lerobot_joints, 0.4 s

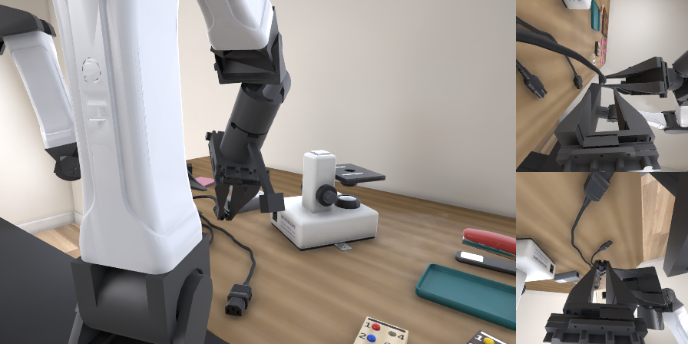R joints 18 -2 124 37 64 -29, 326 -155 911, 17 51 -84, -80 57 18, 17. L joints 41 27 140 -62 40 -93, 341 -80 914, -4 -98 -17, 14 -17 97, 40. Camera -53 -478 1102, 80 55 -24, 57 -82 1
{"right_j1.pos": 18.2, "right_j2.pos": -2.2, "right_j3.pos": 123.9, "right_j4.pos": 37.3, "right_j5.pos": 64.3, "right_j6.pos": -28.6, "right_grip.pos": 23, "left_j1.pos": 41.0, "left_j2.pos": 27.1, "left_j3.pos": 140.5, "left_j4.pos": -62.3, "left_j5.pos": 39.9, "left_j6.pos": -93.5, "left_grip.pos": 53}

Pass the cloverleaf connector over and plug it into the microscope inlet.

{"right_j1.pos": 18.2, "right_j2.pos": -2.2, "right_j3.pos": 123.9, "right_j4.pos": 37.3, "right_j5.pos": 64.3, "right_j6.pos": -28.6, "right_grip.pos": 9, "left_j1.pos": 44.6, "left_j2.pos": 32.0, "left_j3.pos": 136.5, "left_j4.pos": -64.9, "left_j5.pos": 43.9, "left_j6.pos": -93.1, "left_grip.pos": 53}
